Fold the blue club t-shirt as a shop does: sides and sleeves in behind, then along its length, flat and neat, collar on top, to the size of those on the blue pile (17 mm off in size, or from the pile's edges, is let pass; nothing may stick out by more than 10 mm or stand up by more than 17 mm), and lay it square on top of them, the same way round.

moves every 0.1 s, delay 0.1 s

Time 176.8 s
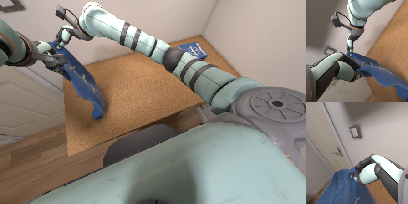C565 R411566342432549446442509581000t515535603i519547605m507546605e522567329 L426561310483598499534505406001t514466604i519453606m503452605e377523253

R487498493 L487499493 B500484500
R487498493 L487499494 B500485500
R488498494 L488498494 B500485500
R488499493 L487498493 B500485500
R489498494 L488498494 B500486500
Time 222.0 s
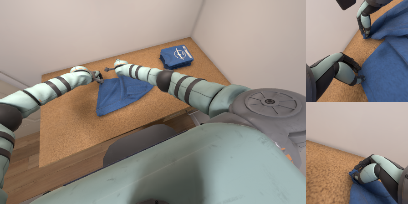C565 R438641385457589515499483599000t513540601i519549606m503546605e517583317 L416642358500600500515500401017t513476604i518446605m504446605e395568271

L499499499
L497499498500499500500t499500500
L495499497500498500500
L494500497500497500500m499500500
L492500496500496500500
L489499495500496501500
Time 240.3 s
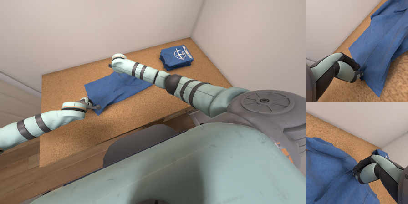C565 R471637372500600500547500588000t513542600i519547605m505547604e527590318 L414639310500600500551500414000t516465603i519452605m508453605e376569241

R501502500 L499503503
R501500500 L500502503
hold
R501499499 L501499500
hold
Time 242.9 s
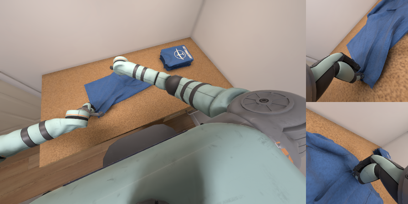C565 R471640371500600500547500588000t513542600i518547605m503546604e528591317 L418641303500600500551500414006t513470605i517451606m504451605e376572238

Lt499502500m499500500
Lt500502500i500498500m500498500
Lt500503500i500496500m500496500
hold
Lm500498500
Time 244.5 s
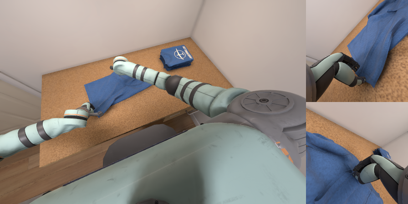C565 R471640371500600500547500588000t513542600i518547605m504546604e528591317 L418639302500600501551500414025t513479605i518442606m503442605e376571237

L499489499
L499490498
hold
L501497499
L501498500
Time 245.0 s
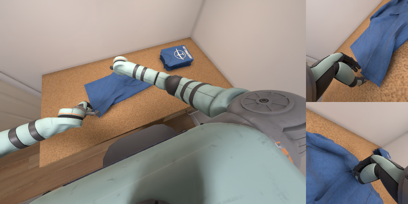C565 R471640371500600500547500588000t513542600i518547605m504546604e528591317 L417635302500600501551500414026t513480605i518442606m503441605e374568236

hold
Li500499500
L502498499500501500500
L502498499500502500500t500501500i500499500m500499500
L503499500500504500500
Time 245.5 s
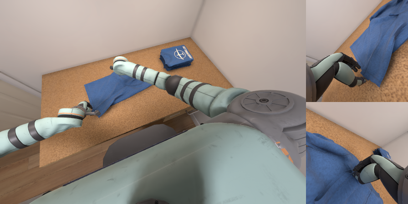C565 R471640371500600500547500588000t513542600i518547605m504546604e528591317 L417635302500600500551500414027t513480605i518441606m503441605e374568236

L504499501500507500500t500502500i500498500m500498500
L504498501500510500500t500502500m500498500
L505498500500512500500t500502500i500498500m500498500
L506498501501515500500t500503500i500498500m500498500
L506498501501517500500m500498500
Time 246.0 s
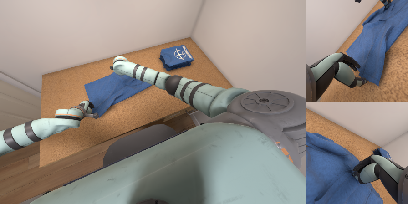C565 R471640371500600500547500588000t513542600i518547605m504546604e528591317 L419635303500600501534500406031t513482605i518439606m503439605e373566235

L507498501500517500500t500504500i500497500m500497500e497488502
L508498502500518500500t500502500i500498500m500498500
L507498502500518500500t500504500i500496500m500496500
L507498501500518500500t500502500i500498500m500498500
L507498501501518500500t500504500i500496500m500496500
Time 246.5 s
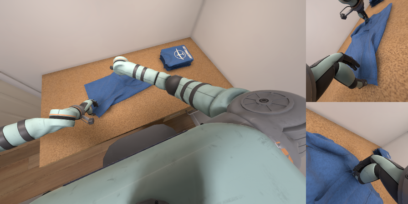C565 R471640371500600500547500588000t513542600i518547605m504546604e528591317 L422635304500600501501501400040t512487605i518435606m503434605e372560235

L507498501501518500500t500502500i500498500m500498500
L507498502500518500500t500504500i500496500m500496500
L507499501500518500500t500502500i500498500m500498500
L508498501500518500500t500505500i500496500m500496500
L507498502500517500500t500503500i500498500m500498500
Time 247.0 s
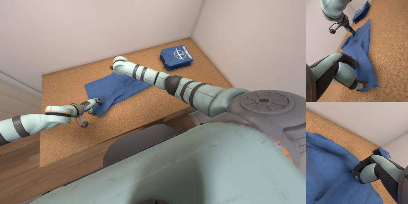C565 R471640371500600500547500588000t513542600i518547605m504546604e528591317 L426634305501600502466502406048t512491605i518430606m503430605e371555238

L506498501500515500500t500504500i500496500m500496500
L505498501500513500500
L505498500500511500500t501503500i500497500
L504499500500508500500m500498500
L503499500500505500500
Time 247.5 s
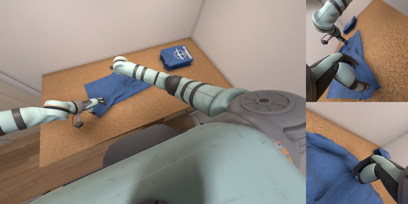C565 R471640371500600500547500588000t513542600i518547605m504546604e528591317 L428634306502600502444503417057t513495605i518426606m503426605e372548244

L503498500500503500500
L502500499
L501503499
L501507499
L501509499
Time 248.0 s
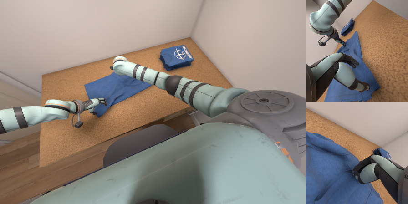C565 R471640371500600500547500588000t513542600i518547605m504546604e528591317 L428636306502600502440503420059t513496605i518425606m503425605e373547246

L502510500
L502510500
L501507499
L501504499
L501502500500501501500
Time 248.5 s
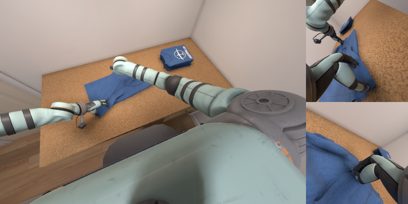C565 R471640371500600500547500588000t513542600i518547605m504546604e528591317 L429641306502600502440503420059t513496605i518425606m503425605e374552246

L500500501500502501500m500501500
L499499502500503500500
L499499503500505500500
L498500504500507500500t500495500i500502500m500502500
L497499505500507500500t500489500i500506500m500503500
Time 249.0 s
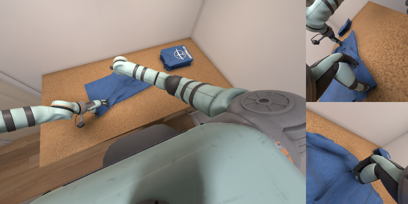C565 R471640371500600500547500588000t513542600i518547605m504546604e528591317 L428642307502600502435503424058t513496605i518425606m503426605e374550250

L497499506499507501500t500486500i500508500m500504500
L497499506499508501500t500491500i500506500m500504500
L496499506500509500500m500504500
L496500506500509500500i500504499m500505500
L496500506500508501500
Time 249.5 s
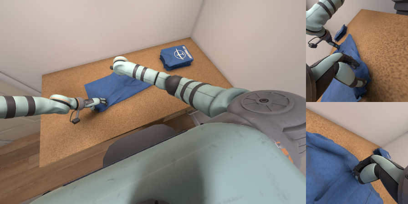C565 R471640371500600500547500588000t513542600i518547605m504546604e528591317 L425641311503600502424504435039t514484605i518432606m504431605e380540262

L496499505500507501500m500503500
L497499504499506501500t499503500i499499500m500499500
L498499503499506501500t499509500i499494501m500494501
L499499502500504500500t499512500i500492501m500491501
L500499501500502500500t499510500i500492500m500492500
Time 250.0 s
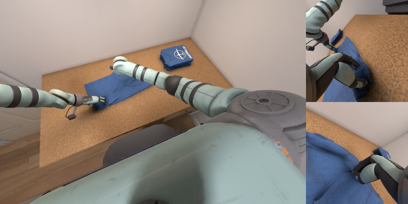C565 R471640371500600500547500588000t513542600i518547605m504546604e528591317 L423641314502600502416503445045t513488605i518431606m504431605e387534271

Lt500508499i500494499m500494499
Lt500504499i500495499m500495499
Lt500501500
hold
hold
hold
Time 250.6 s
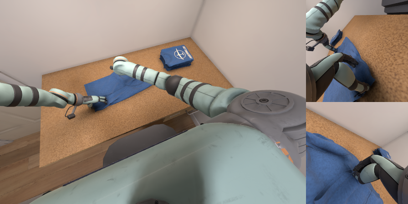C565 R471640371500600500547500588000t513542600i518547605m504546604e528591317 L423641314502600502416503446061t512497604i518424605m504423605e388534271

Li500500501m499500501
L501499500m499501501
hold
L501499499500499500500t500496500i500503500m500501500
L502499498500497500500t501488500i500508500m500504500
L503499496500496501500t501480498i499513499m501507499
L503499495500494501500t501484498m500507499
L504500494500493500500t500491499i500509499m500507500
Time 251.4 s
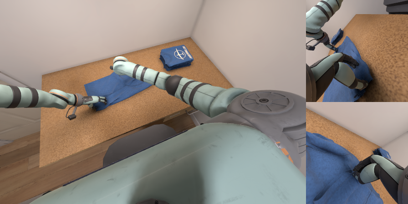C565 R471640371500600500547500588000t513542600i518547605m504546604e528591317 L424641313502600502418503443045t513486604i518430606m503427605e387535270

L504499493500492500500t500498500i500504500
L504499492500491500500t499507501i500497500m500499500
L505500493500491500500t499511501i500494500m500499500
L505499493500492500500t499517501i501488500m500492500
L505499493500492500500t500507500i501496500m501500500
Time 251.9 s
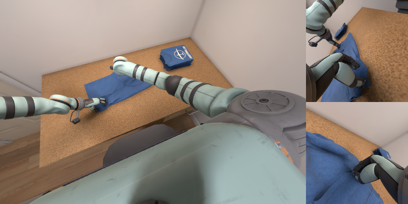C565 R471640371500600500547500588000t513542600i518547605m504546604e528591317 L426642310502600502428502431038t513483604i517435605m503431605e379541260

L506499494501492500500t500508500i501493500m501495500
L505499494501493500500t500503500i500497500m501498501
L504499494500494500500t500507500i500494500m501493501
L503499496500495500500
L502499497500497500500m500495500
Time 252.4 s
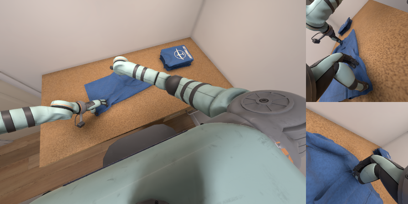C565 R471640371500600500547500588000t513542600i518547605m504546604e528591317 L427641307501600502438502421057t512495605i518425605m503425605e374551248

L502497498
L502492499
L502489500
L502488500m500501500
L501487499m500502500
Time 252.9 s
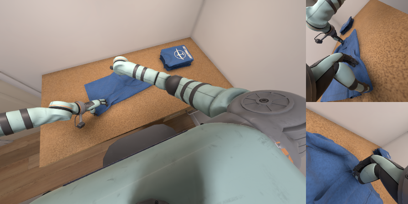C565 R471640371500600500547500588000t513542600i518547605m504546604e528591317 L428639306501600502440502420064t512498604i518423605m504420605e373551246

L501487499
L501490499500497500500
L501494499500492500500m500501500
L500497500500488500500t500498500i500502500
L499498499500486500500t501493501i499505501m500502500
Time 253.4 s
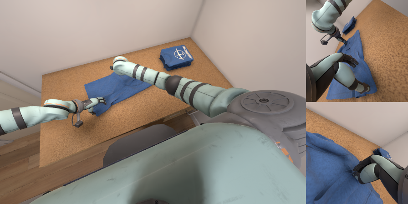C565 R471640371500600500547500588000t513542600i518547605m504546604e528591317 L428634306501600502445502416064t512499604i518423605m504422605e372549243

L498498499500486500500t500499500i500502500m500500499
L497498499500487500500t500491500i500507500m500503500
L496498499500487500500t500501500i500501500m500502500
L496497499500486500500t500497500i500503500m500503500
L495497498500486500500t501486498i500510499m500507499
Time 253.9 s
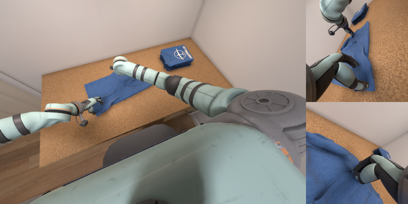C565 R471640371500600500547500588000t513542600i518547605m504546604e528591317 L426634306501600501469502405053t513492605i518429605m504425605e371556238

L495497498500487500500t500498500i500501500m500504500
L495497498500487500500t500499500i500501500m500505500
L494497498500487500500
L494497498500487501500t500499500i500503500m500504500
L494498498500487501500t500493499i500505500m500502500
